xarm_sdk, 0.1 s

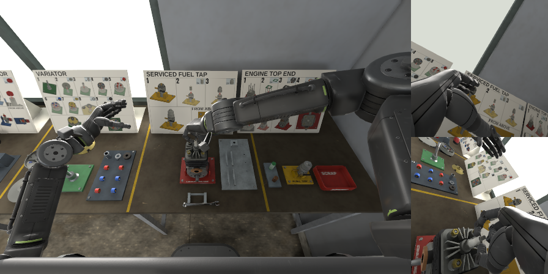R 455 32 213, 0 0 -100, 64 76 0, 0, tips 6 31 90, 23 47 92, 5 37 60, -8 34 54, -18 33 48. L 504 256 298, 38 -90 -22, -92 -35 -17, 81, tips 13 10 103, 18 -89 104, 3 -89 105, -11 -90 102, -24 -88 86. Base. Head 0 53. Camera 128 1 673, 60 0 -80, 0 -100 0
right.set_servo_cartesian([454.8, 31.9, 212.7, -179.9, -0.2, 139.8])
right.set_gripper_position(0)
right.move_thumb(6.5, 30.6, 89.9)
right.move_index(22.6, 46.8, 91.9)
right.move_middle(5.4, 36.6, 59.7)
right.move_ring(-8.1, 33.6, 53.8)
right.move_little(-17.7, 33.0, 48.2)
left.set_servo_cartesian([504.1, 255.5, 298.5, -142.9, -73.9, -105.5])
left.set_gripper_position(850)
left.move_thumb(12.6, 10.3, 103.3)
left.move_index(17.8, -89.0, 104.3)
left.move_middle(3.3, -89.5, 105.3)
left.move_ring(-10.6, -90.1, 102.1)
left.move_little(-23.6, -87.9, 85.7)
base.move(0.0, 0.0, 0.0)
head.move(-0.1, 52.8)

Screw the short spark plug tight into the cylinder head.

right.set_servo_cartesian([455.0, 32.0, 212.8, -180.0, -0.1, 139.8])
right.set_gripper_position(47)
right.move_thumb(9.5, 26.6, 89.9)
right.move_index(20.6, 51.8, 91.9)
right.move_middle(5.4, 36.6, 58.9)
right.move_ring(-8.1, 33.6, 54.0)
right.move_little(-17.5, 33.0, 48.3)
left.set_servo_cartesian([504.2, 255.4, 298.5, -142.7, -73.8, -105.6])
